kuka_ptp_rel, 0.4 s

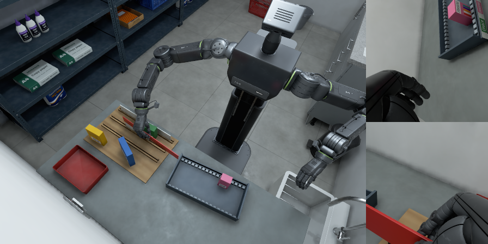R joints 34 64 -37 94 83 -49 19, 551 -312 158, -3 45 -89, 100 7 0, 0, tips 13 32 105, 18 44 106, 3 43 105, -11 41 102, -23 41 92. L joints 107 115 -114 137 60 -44 -17, 381 406 216, 33 38 -86, -78 63 -2, 65, tips 12 0 105, 18 -78 105, 3 -78 106, -10 -78 102, -23 -79 90. Torso joints 816. Base. Camera 968 83 1121, -50 -25 -83, -53 84 6

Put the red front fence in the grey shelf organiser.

R: PTP_REL {A1 0.99, A2 -5.82, A3 -3.46, A4 12.23, A5 -15.68, A6 -3.78, A7 17.81}
R: GRIP(0.3)
L: GRIP(64.9)
